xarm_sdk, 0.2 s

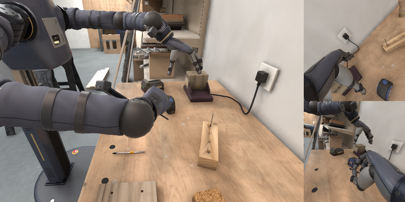R 506 -332 994, -14 63 -76, 62 65 43, 0, tips 17 39 106, 19 51 108, 6 45 63, -10 43 56, -22 42 51. L 659 -165 1051, 14 -4 -99, -95 29 -14, 96, tips 15 12 123, 21 -106 124, 4 -106 125, -13 -107 122, -28 -104 102. Camera 498 -781 1269, 4 87 -49, 100 -5 -1
right.set_servo_cartesian([505.8, -331.6, 993.8, 150.6, -29.1, 151.6])
right.set_gripper_position(0)
right.move_thumb(16.8, 38.7, 106.2)
right.move_index(19.5, 50.8, 108.0)
right.move_middle(6.3, 44.7, 63.3)
right.move_ring(-10.5, 43.1, 55.7)
right.move_little(-22.0, 41.7, 50.9)
left.set_servo_cartesian([658.8, -165.2, 1050.7, -171.9, 0.2, -106.8])
left.set_gripper_position(850)
left.move_thumb(15.0, 12.0, 123.1)
left.move_index(21.1, -105.7, 124.2)
left.move_middle(4.0, -106.2, 125.3)
left.move_ring(-12.5, -106.9, 121.5)
left.move_little(-28.1, -104.4, 102.2)

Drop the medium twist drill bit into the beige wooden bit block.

right.set_servo_cartesian([536.0, -340.3, 1015.6, 144.1, -39.0, 145.7])
right.move_thumb(19.9, 53.6, 97.0)
right.move_index(22.3, 36.4, 97.0)
right.move_middle(6.3, 44.2, 63.6)
right.move_ring(-10.2, 42.5, 55.8)
right.move_little(-21.5, 41.2, 51.5)
left.set_servo_cartesian([658.8, -165.1, 1050.6, -171.9, 0.2, -106.8])
left.move_thumb(15.0, 11.9, 123.1)
